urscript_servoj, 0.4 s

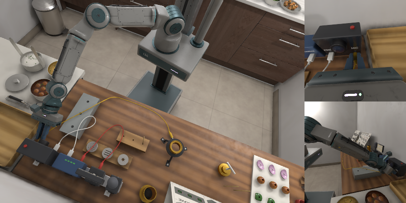R joints 43 76 47 67 -16 4 138, 843 -186 59, 81 16 -56, 20 -98 0, 11. Torso joints 584. Base. Camera 842 255 881, -46 -14 -88, -51 85 14
servoj([0.7548, 1.3307, 0.8136, 1.1714, -0.2783, 0.0636, 2.4144])
rq_move(229)
set_torso([0.584])
set_base([0.000, 0.000, 0.0000])

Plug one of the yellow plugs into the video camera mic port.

servoj([0.7253, 1.3526, 0.8137, 1.1094, -0.2738, 0.0876, 2.4110])
rq_move(255)
set_base([0.000, 0.000, -0.0006])
